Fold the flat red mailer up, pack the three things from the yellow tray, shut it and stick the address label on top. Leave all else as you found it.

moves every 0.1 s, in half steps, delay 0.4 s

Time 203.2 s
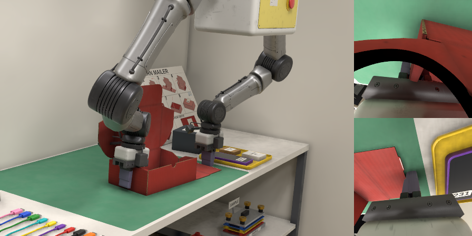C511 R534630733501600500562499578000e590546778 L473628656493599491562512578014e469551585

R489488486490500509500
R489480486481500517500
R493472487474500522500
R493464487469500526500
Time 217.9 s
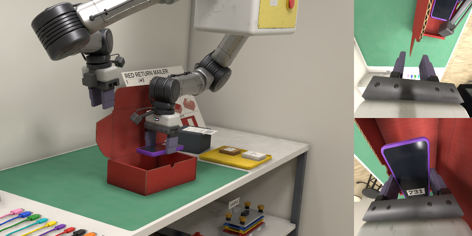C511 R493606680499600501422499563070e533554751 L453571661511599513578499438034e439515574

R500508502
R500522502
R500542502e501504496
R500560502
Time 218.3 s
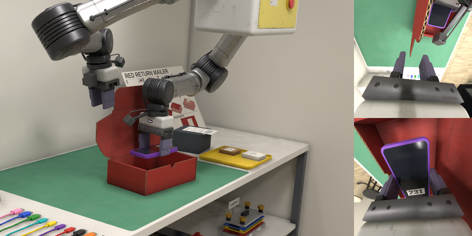C511 R490607677499600501422499563070e530554748 L453571661511599513578499438034e439515574

R499570502
R500572500
R500558500
R500538500
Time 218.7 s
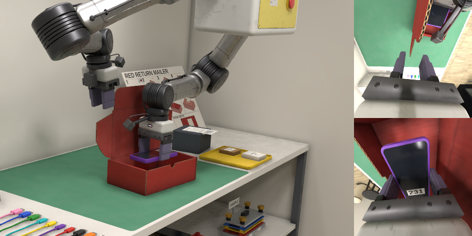C511 R490612677499600501422499563070e531555747 L453572661511599513578499438034e439516574

R500518500
hold
hold
hold
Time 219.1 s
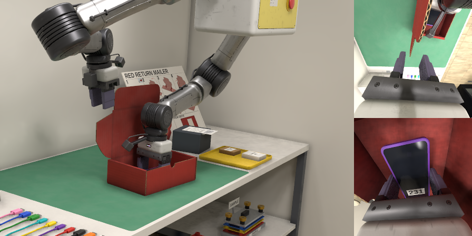C511 R490627677499600501422499563070e533557743 L453571661511599513578499438034e439516574

hold
R500500500500500500507
hold
hold
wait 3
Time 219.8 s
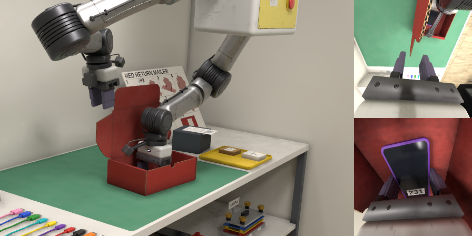C511 R490629677499600501422499563070e533558742 L453571661511599513578499438034e439516574

R500492500
R502480500
R502458500
R503430497
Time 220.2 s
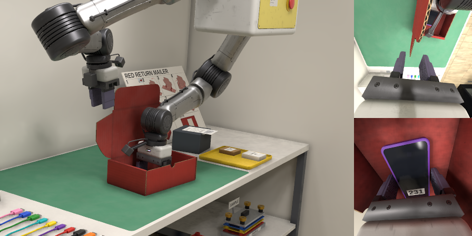C511 R490629677499600501422499563077e533558742 L453571661511599513578499438034e439516574

R516408507500508500500e498488533
R539400524500522500500e520490549
R565422550500538500500
R587458574500552500500
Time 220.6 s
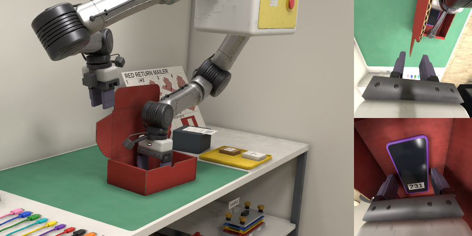C511 R491622677499600501422499563077e533557744 L453571661511599513578499438034e439516574

R600488585501560498500
R604500591501562498500
R602502591500564500500e633482567
R602502591500564500500e633470565
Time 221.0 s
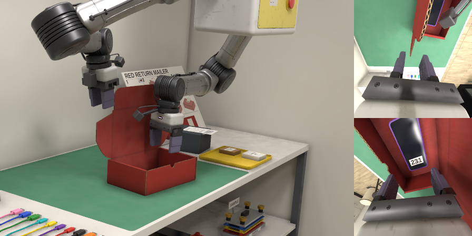C511 R500604684498600501436498577077e538556754 L453571661511599513578499438034e439515574

R599502590500562500500e631456559
R599502590500560500500e628442554
R597504590500556500500e622428553
R596508592500550500500e611416552
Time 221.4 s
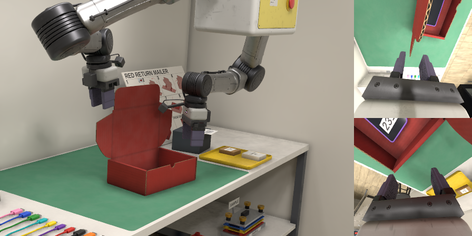C511 R522603704499600501478499597077e565555769 L453571661511599513578499438034e439515574

R592510595502542500500e596406549
R591512598502534500500e581398547
R589514598500528500500e566394544
R589514598500524500500
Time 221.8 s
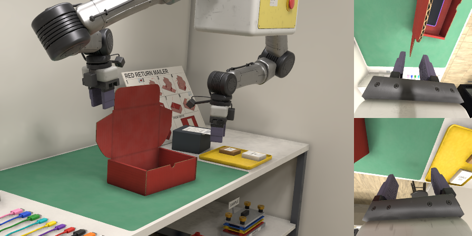C511 R543604723500600501521499598077e592543782 L453572661511599513578499438034e439516574

R584520595500522500500
R578532588500520498500
R559542566500516500500
R531550536500508500500
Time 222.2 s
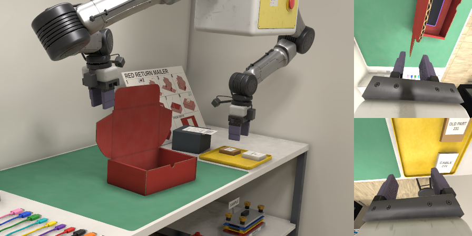C511 R562607745500600502544498590077e610521792 L453572661511599513578499438034e439516574

R511542512500504500500
R500522500
R500504500
hold
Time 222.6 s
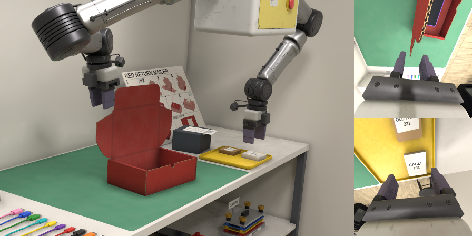C511 R576614762501600501556498583077e617506796 L453571661511599513578499438034e439516574

hold
R500508500500500500492
R500518500
R500532500498498500500
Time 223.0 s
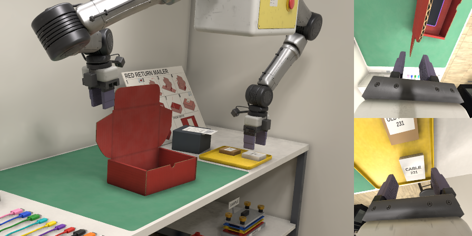C511 R577618762501600501557498582077e617509795 L453571661511599513578499438034e439516574

R500542498
R500540500
R500530500
R500516500
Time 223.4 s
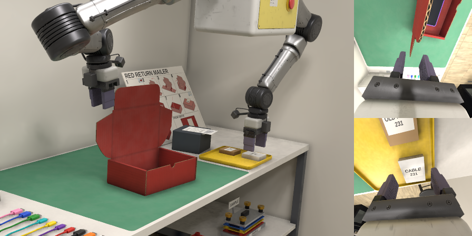C511 R577621762501600501557499582076e616510794 L453571661511599513578499438034e439516574

hold
hold
hold
R500500500500500500497
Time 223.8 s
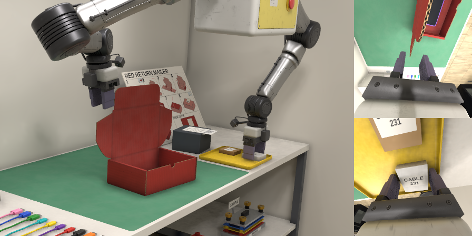C511 R577629762501600500556499583069e615516792 L453571661511599513578499438034e439516574

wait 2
R500498500500500500497
hold
R500500500500500500497
hold
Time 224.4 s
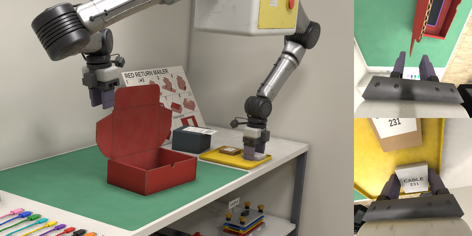C511 R577629762501600500556499583066e615517792 L453571661511599513578499438034e439516574

R500500500500500500497
hold
R500500500500500500497
hold
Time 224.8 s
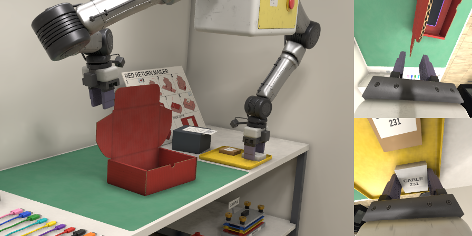C511 R577629762501600500556499583060e615517792 L453571661511599513578499438034e439516574

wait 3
R500488500
R498472499
R492448492500502500500
R480432476
R455432449500502500500
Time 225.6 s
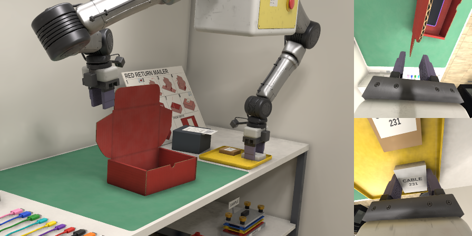C511 R577629762501600500556499583055e615517792 L453571661511599513578499438034e439516574

R433442425500504500500e480530494
R419456408
R416466407500504500500
R416472405500504500500
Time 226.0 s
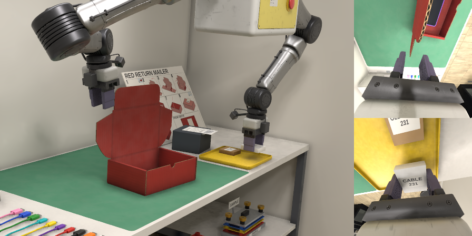C511 R575619760501600500557499582055e616511794 L453571661511599513578499438034e439516574

R414476405500504500500
R410480406e430600447
R408486409500502500500e418596439
R405492413500502500500e412590431
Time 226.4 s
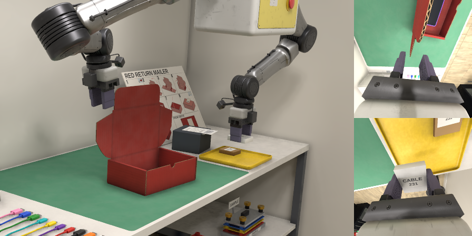C511 R559608742501600501559499581055e611522791 L453571661511599513578499438034e439516574

R404498414e406580426
R402502414e403570422
R402502414500502502500e403558418
R404502416e402546416
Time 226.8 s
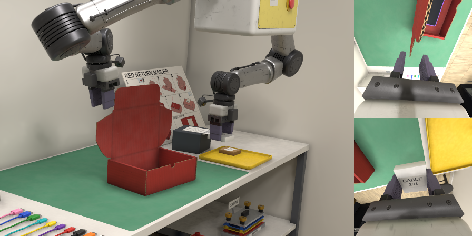C511 R541604722501600501561499580055e597544779 L453572661511599513578499438034e439516574

R404502416e402534416
R402504416e404524414
R404506414e405514413
R408508417498502500500e412504416
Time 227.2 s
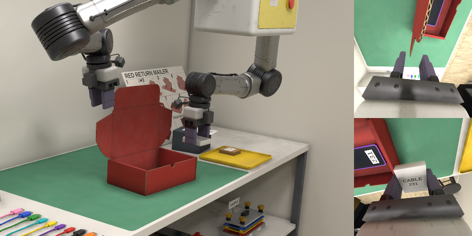C511 R520604703501600501562499579055e576559761 L453572661511599513578499438034e439516574

R418508425e422498422
R435508441
R455506457
R476504479
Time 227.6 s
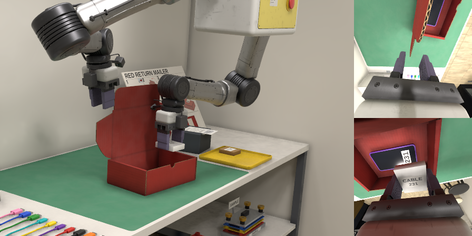C511 R499605684501600501562499579055e556565743 L453571661511599513578499438034e439516574

hold
hold
hold
R500508500
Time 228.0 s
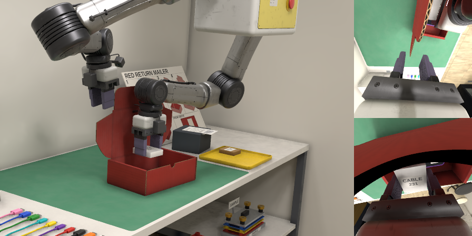C511 R485607670501600500563499578055e542564728 L453571661511599513578499438034e439516574

R500520500
R500538500
R502552500
R502560500
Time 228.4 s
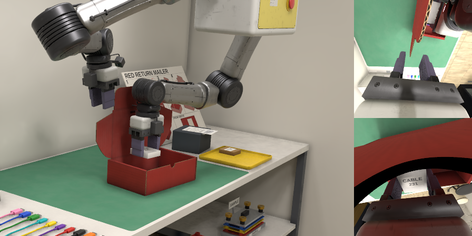C511 R484607670500600500563500578055e542564728 L453571661511599513578499438034e439516574

R500562500
R500550500e496498493
R500534500e495498497
R500516500
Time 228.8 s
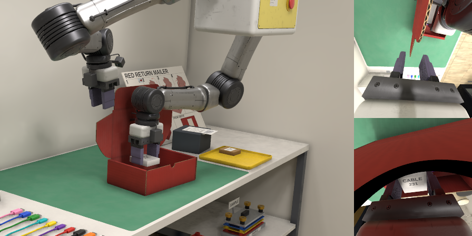C511 R484614670500600500563500578055e543564727 L453571661511599513578499438034e439516574

hold
hold
hold
hold
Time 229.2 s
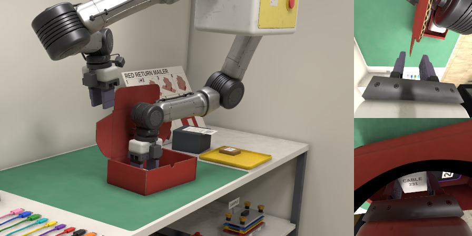C511 R484625670500600500563499578055e542564725 L453571661511599513578499438034e439515574

hold
R500500500500500500511
hold
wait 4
R500494500
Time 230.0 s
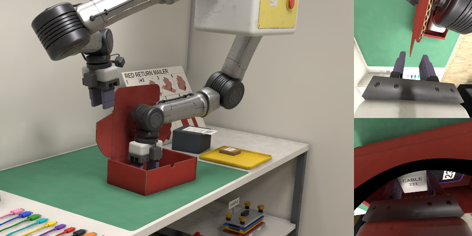C511 R484626670500600500563500578055e543564725 L453571661511599513578499438034e439515574

R500482498
R501462498
R506436499
R519420510
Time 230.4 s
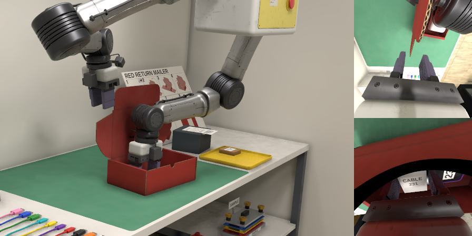C511 R484626670500600500563500578066e543564725 L453571661511599513578499438034e439515574

R538414532502498500500e524502548
R561432559e543502568
R575464583500498498500e565502583
R584490593500498498500e581496590
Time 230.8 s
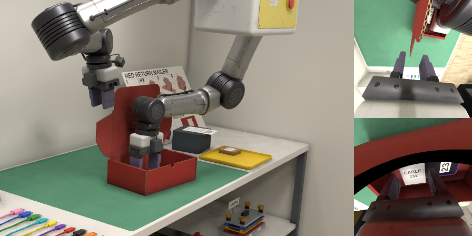C511 R485618669500600500562500578066e543564726 L453571661511599513578499438034e439515574

R585500597e586486593
R583502598500496500500e588476592
R583502598e589468590
R584502595e589458588
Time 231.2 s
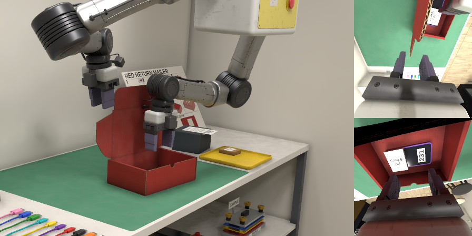C511 R496604681500600500561500579066e552565740 L453571661511599513578499438034e439516574

R582502596502498500500
R580502596502496500500
R579502598
R577504601500498498500
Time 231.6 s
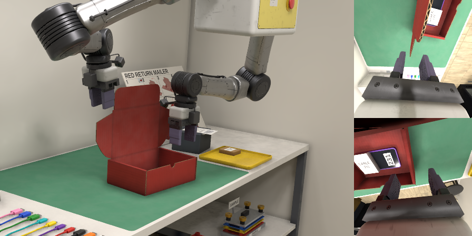C511 R514603702500600500560500580066e571560760 L453572661511599513578499438034e439516574

R570508605
R564510606500498500500e560404564
R559512609
R555514612500498500500
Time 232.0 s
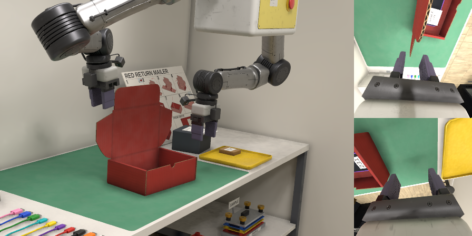C511 R531604722500600501558499581066e590547777 L453571661511599513578499438034e439516574

R553514613
R550520607
R546532598
R535542572
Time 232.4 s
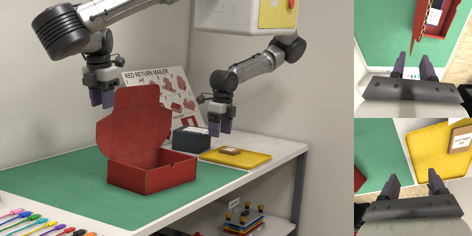C511 R545606746500600501557499582066e604527791 L453571661511599513578499438034e439516574

R519548537
R505540511
R500520500
R500504500
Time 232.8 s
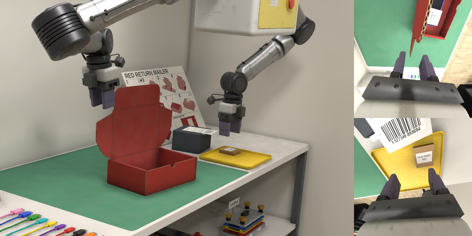C511 R555611769500600500557500582066e611512797 L453572661511599513578499438034e439516574

hold
hold
hold
hold
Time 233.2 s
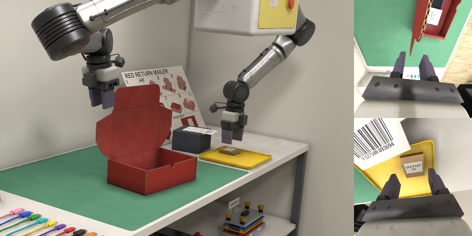C511 R558618774500600500557500582066e610514796 L453571661511599513578499438034e439516574

R498500500
hold
hold
hold
R500508500
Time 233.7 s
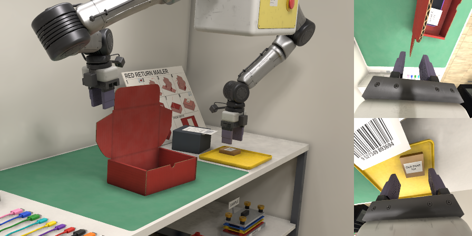C511 R558618774500600500557499582066e610514796 L453571661511599513578499438034e439516574

R500518500500498500500
R500532500
R500542500
R500540500
R500530500
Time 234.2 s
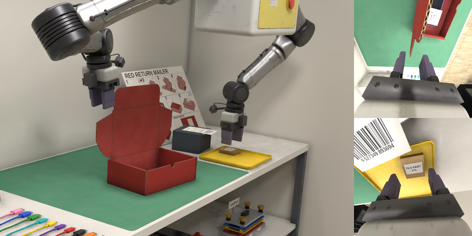C511 R557619774500600500557499582066e610514796 L453571661511599513578499438034e439516574

R500516500
hold
hold
hold
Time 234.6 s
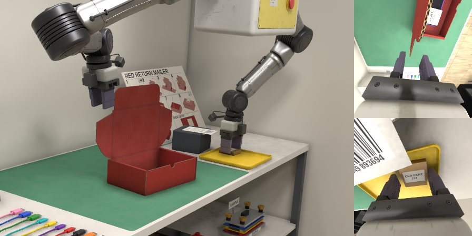C511 R557627774500600500556499583066e608520794 L453571661511599513578499438034e439516574

R500500502500500500497
hold
R500500500500500500496
hold
R500500500500500500497
R500500500
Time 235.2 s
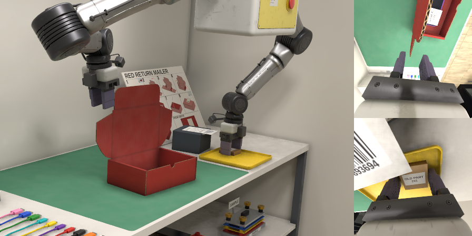C511 R557629774500600500556499583066e608521793 L453571661511599513578499438034e439516574

R500500500500500500497
hold
R500500500500500500497
hold
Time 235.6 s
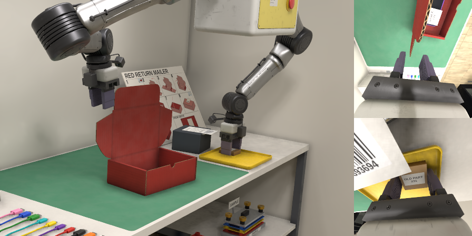C511 R557629774500600500556499583059e608521793 L453571661511599513578499438034e439516574

R500500500500500500497
hold
hold
hold
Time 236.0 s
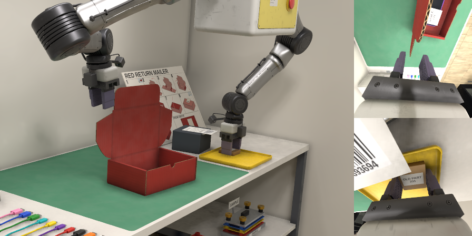C511 R557629774500600500556499583054e608521793 L453571661511599513578499438034e439516574

R500486500
R500470498
R492446485
R485428464500502500500e506468515
R469430431
R456444401500504500500
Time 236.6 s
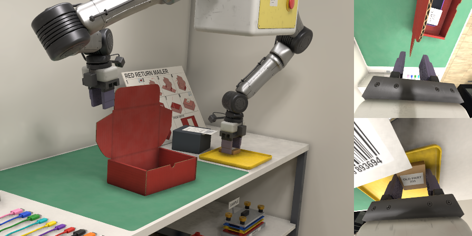C511 R557627774500600500556499583053e608521793 L453571661511599513578499438034e439516574

R449458381
R446466377500504500500
R443472382500506500500
R439476383e442592448
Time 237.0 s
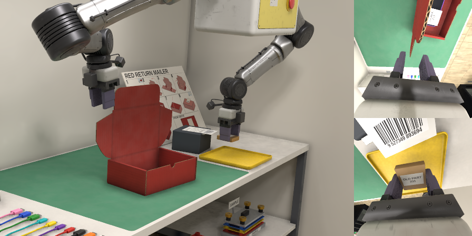C511 R553613764500600501557499582053e609516796 L453572661511599513578499438034e439516574

R432482385498504500500e428594439
R423488391e419592429
R417496394500502500500e411586420
R412500398500502500500e404576414
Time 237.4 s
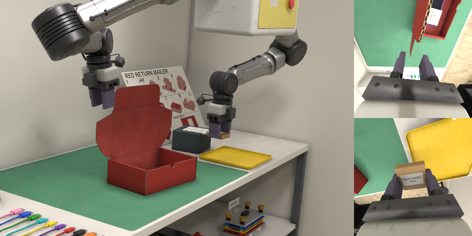C511 R542606738500600501560499580053e603532788 L453571661511599513578499438034e439516574

R409502400e401564410
R409504402e403550410
R412508406e407538411
R418510415500502500500e415526417
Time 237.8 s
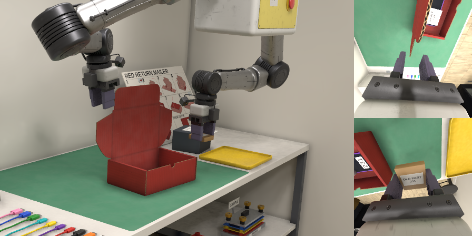C511 R525604714500600500561499579053e586551773 L453571661511599513578499438034e439516574

R435510433
R454510453
R476508477
hold
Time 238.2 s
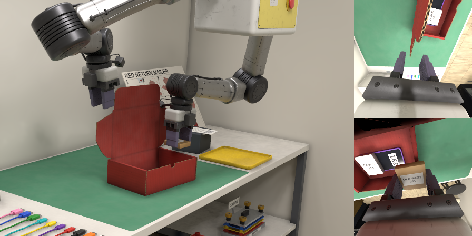C511 R506605693501600500562499579053e566562753 L453572661511599513578499438034e439516574

R500500500
hold
hold
hold
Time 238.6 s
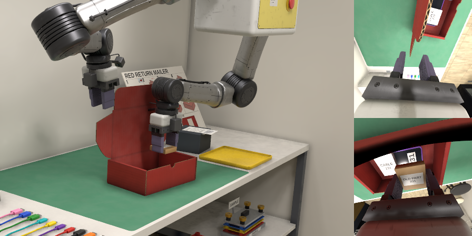C511 R498607684501600501562499578053e555565742 L453571661511599513578499438034e439516574

R502500501
hold
hold
hold
R500508500
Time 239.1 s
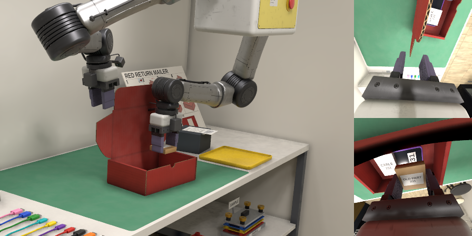C511 R498607684501600500562499578053e555565742 L453571661511599513578499438034e439516574

R500520500
R500538500
R500552500
R500560500
R500562500e499500494
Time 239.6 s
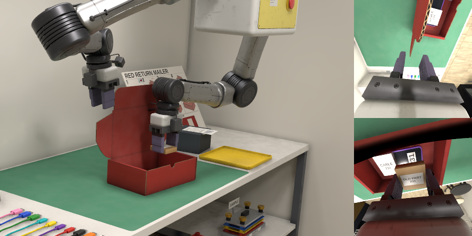C511 R498607684500600500562499578053e555565742 L453571661511599513578499438034e439516574

R498550500
R498534500
R500516500
hold
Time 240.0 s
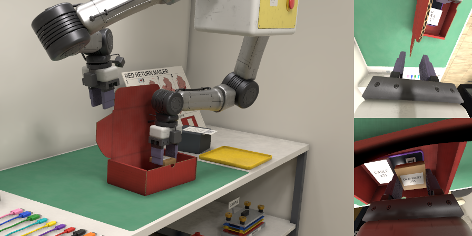C511 R498618684501600501562499578053e557565740 L453571661511599513578499438034e439516574

R500500502
hold
R500500500500500500507
hold
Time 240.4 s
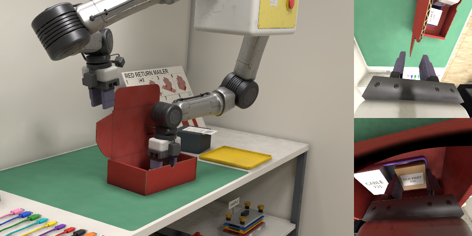C511 R498626684501600500562499578053e556565739 L453572661511599513578499438034e439515574

hold
hold
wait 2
R500498500
R500488500
